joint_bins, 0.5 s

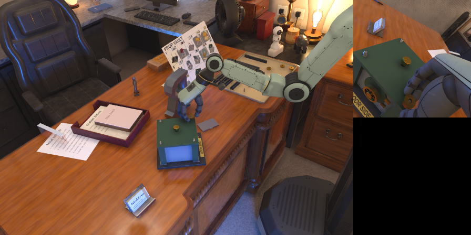R joints -10 19 93 20 -80 -31, 648 181 152, 0 0 -100, 73 68 0, 28, tips 19 28 149, 31 74 150, 8 75 150, -13 49 79. Torso joints 727. Base. Camera 243 1076 983, 36 -67 -65, -91 -41 -8

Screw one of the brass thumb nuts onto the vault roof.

128 128 127 128 128 128 4 131 153 120 126 119 124 127 115 124 128 128 125 128 128 128 128
